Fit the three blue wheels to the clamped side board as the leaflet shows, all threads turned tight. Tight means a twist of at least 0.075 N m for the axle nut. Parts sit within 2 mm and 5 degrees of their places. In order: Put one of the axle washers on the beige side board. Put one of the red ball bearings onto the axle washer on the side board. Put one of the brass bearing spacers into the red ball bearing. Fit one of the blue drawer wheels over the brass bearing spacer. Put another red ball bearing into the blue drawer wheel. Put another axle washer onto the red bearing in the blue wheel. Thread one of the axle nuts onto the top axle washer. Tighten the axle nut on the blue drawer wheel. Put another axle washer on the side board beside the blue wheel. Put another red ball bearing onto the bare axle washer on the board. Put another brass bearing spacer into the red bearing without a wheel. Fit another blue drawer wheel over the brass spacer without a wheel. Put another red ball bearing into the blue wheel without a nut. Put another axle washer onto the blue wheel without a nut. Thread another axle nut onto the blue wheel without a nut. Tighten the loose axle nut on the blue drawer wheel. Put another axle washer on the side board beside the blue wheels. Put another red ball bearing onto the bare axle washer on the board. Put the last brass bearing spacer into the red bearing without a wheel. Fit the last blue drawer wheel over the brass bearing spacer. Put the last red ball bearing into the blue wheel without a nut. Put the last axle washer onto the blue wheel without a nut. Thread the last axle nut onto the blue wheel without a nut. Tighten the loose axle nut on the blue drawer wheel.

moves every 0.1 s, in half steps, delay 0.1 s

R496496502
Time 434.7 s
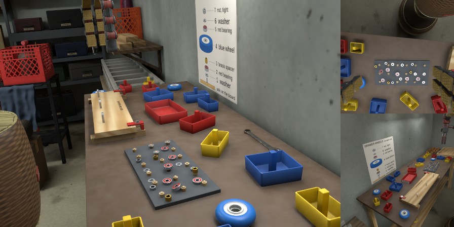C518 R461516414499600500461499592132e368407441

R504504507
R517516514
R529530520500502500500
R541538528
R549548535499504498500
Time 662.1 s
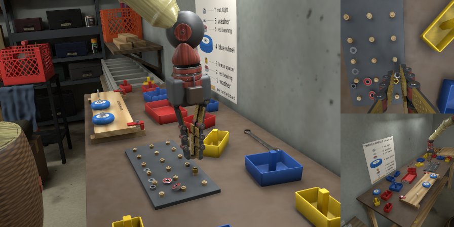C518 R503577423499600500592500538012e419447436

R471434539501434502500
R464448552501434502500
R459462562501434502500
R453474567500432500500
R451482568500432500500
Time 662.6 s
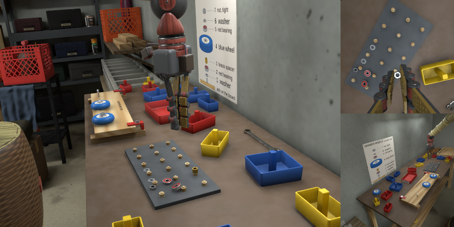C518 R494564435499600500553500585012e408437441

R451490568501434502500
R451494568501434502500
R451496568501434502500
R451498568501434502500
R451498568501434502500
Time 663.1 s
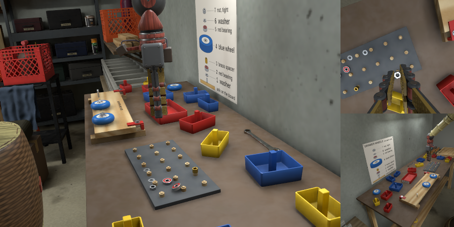C518 R482562454499600499494500600012e398432449

R451496568502434499500
R451496568502432499500
R450496566501432502500
R450498566501434502500
R453498567501434502500
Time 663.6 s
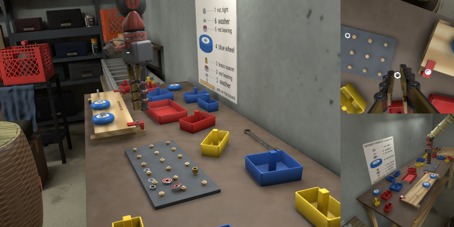C518 R469562472499600499436500577012e389428455

R453496567503434501500
R453496567503434501500
R452498565501434502500
R452498565501434502500
R452498565503434501500
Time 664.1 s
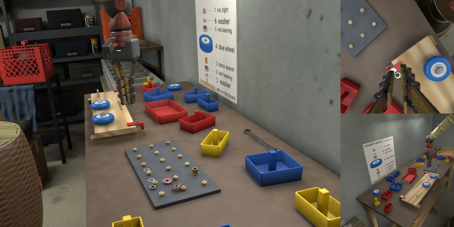C518 R457562491499600499403500526012e382427460

R452496565503432501500
R452496565501432502500
R452496565501434502500
R454498566503434501500
R454498566503434501500
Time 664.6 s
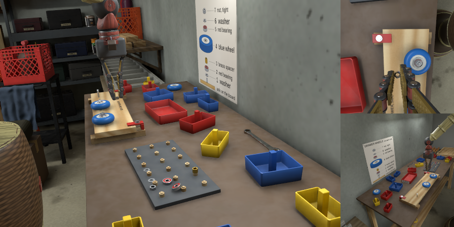C518 R444562509499600499407499464012e377426465

R452498565501434502500
R452496565501434502500
R453498565503434501500
R453500565503434501500
R453502565503434501500
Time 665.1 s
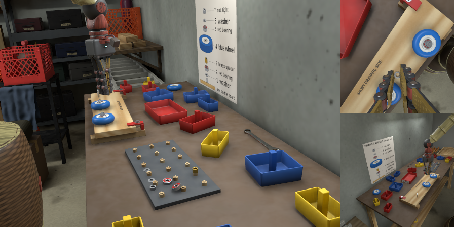C518 R432562528500600499445499417012e374426472

R453506565501434502500
R457514558501436502500
R464522550503442501500
R478526530503458501500
R490526510503474501500
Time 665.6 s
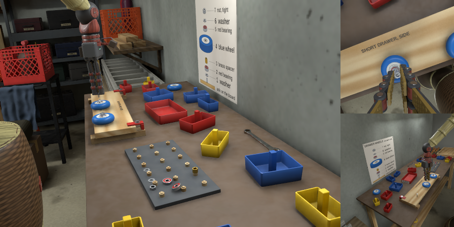C518 R421567544500600499499499400012e373429480

R498514501503488501500
hold
R498498496500500500500
hold
hold
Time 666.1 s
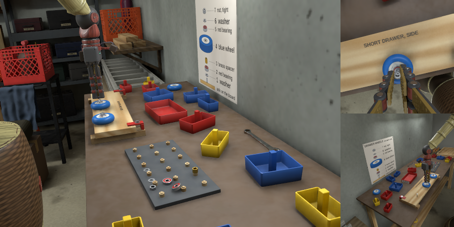C518 R421570544499600499507499400012e374430482

hold
R500496496
R502496495
hold
hold
hold
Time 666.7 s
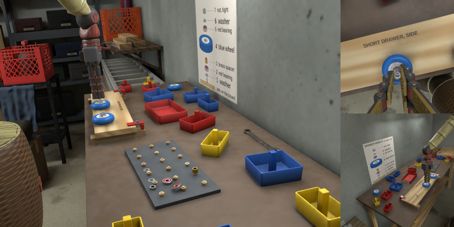C518 R421570544499600499507499400012e375430482

R499498498
R499500498
R498502496
hold
R500502496
R501502497
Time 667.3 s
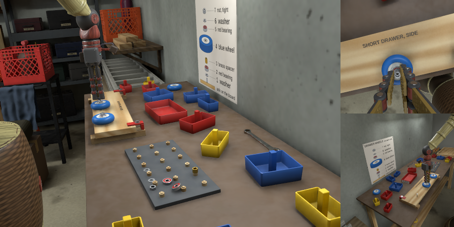C518 R421571544499600499507499400012e375430483

R499502498
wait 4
R498498496
R498500496
hold
hold
R498500496500544500504
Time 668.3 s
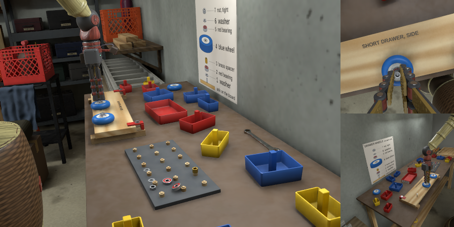C518 R421572544499600499507499400012e375431483

R498500496500588500500
R498500496500606500500
R498500496500608500500
R498500496500610500500
R498500496500610500500
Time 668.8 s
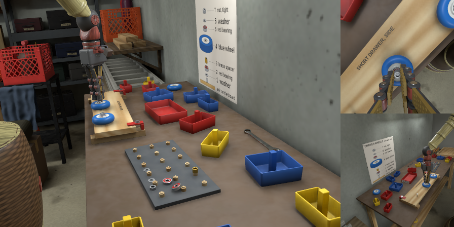C518 R421572544499600500441499419012e375431483

R498500496500608500500
R498500496500608500500
R498500496500610500500
R498500496500610500500
R498500496500608500500
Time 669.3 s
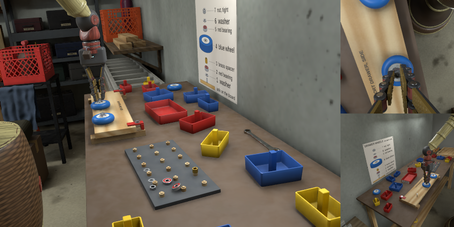C518 R421572544500600499400500506012e375431483

R498500496501608502500
R498500496501610502500
R498500496500610500500
R498500496500608500500
R498500496500608500500
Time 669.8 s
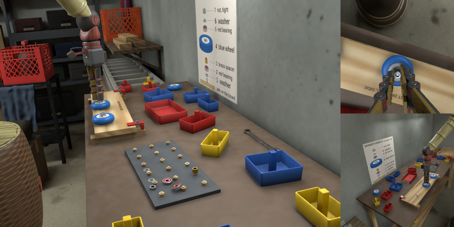C518 R421572544499600499451500587012e375431483

R499500498500610500500
R499500498500610500500
R499500498500610500500
R499500498500610500500
R499500498500608500500
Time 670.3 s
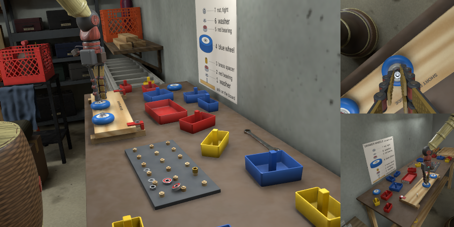C518 R421572544499600499546501589012e375431483

R499500498502608499500
R499500498501610497500
R499500498499610498500
R499500498500608500500
R499500498500602500500
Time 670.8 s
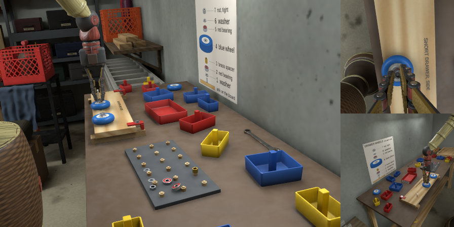C518 R421572544499600499600501510012e375431484

R498500496500566500500
hold
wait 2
R498496496
hold
hold
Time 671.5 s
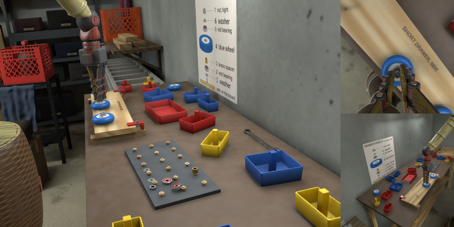C518 R421572544499600499593500463012e375431483

hold
R498498496500500500510
R500500496500500500509
R500498496
R501498497500492500500
R501498497500456500500
R501496497502416499500
R499496498502396499500
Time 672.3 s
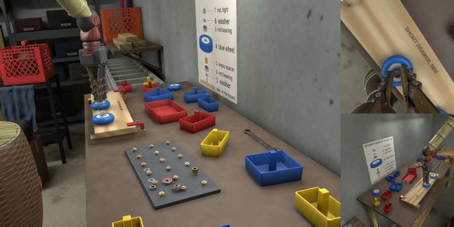C518 R421572544499600499597501475019e375431484

R498496496500392500500
R498496496500392500500
R499496498500392500500
R499496498500390500500
R499498498500390500500
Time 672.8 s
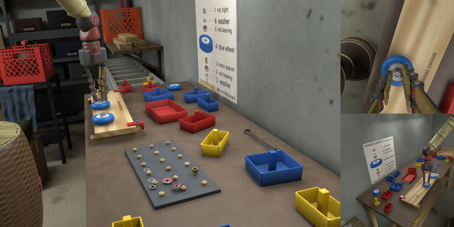C518 R421572544500600499574501567021e375431483

R498498496500392500500
R498496496500392500500
R499496498500390500500
R501496497500390500500
R500498496500392500500
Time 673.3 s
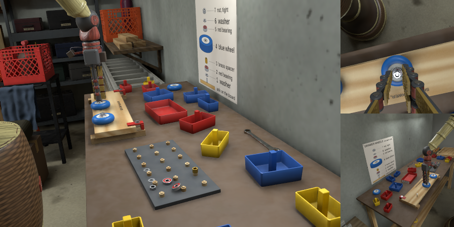C518 R421572544500600499483501599021e375431483

R498496496500392500500
R499496498500392500500
R499496498500390500500
R499498498500390500500
R498498496500392500500
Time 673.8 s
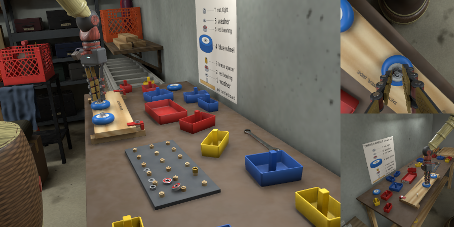C518 R421572544500600499408500538021e375431483

R498496496500392500500
R498496496500392500500
R499496498500390500500
R499496498500390500500
R499496498500392500500
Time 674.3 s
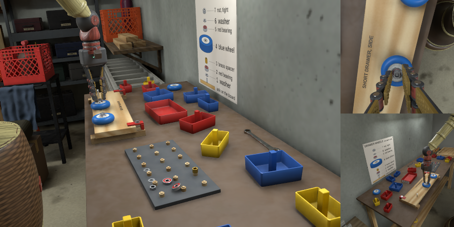C518 R421572544499600499418499442021e375431483

R501498497500392500500
R501498497500390500500
R498496496500398500500
R498496496502436499500
hold
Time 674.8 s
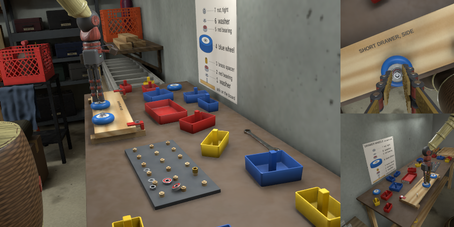C518 R421572544499600499503499400021e375431484

R498496496500496500500
R499496498
hold
R499498498500502500488
hold
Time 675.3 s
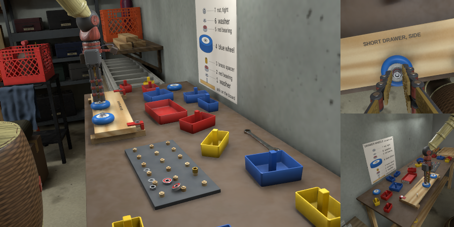C518 R421572544500600499514499401021e375431483

R498496496
R498496496500502500500
R498496496500510500500
R499496498500546500500
R500496496500586500500
